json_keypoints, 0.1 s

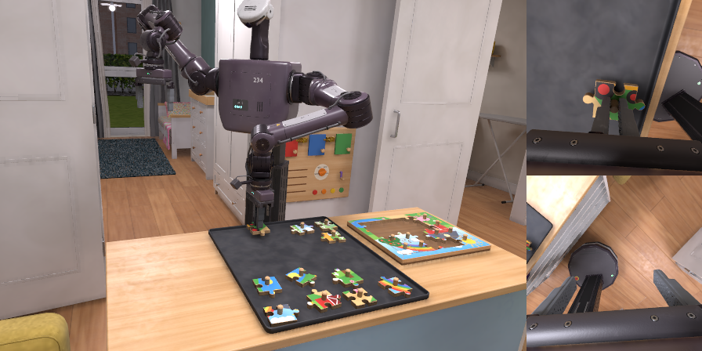R 368 -249 384, 0 0 -100, 0 -100 0, 110. L 392 154 43, 0 0 -100, -69 -72 0, 11. Base. Camera 1488 563 547, -90 -33 -28, -36 93 5
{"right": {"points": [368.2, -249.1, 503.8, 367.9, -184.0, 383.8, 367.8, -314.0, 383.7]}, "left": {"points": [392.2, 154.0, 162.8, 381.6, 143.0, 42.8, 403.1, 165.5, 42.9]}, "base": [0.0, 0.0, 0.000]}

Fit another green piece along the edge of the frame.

{"right": {"points": [367.8, -249.2, 503.9, 367.5, -184.1, 384.0, 367.4, -314.1, 383.9]}, "left": {"points": [394.8, 171.6, 191.3, 388.3, 164.3, 71.3, 401.3, 179.5, 71.4]}}
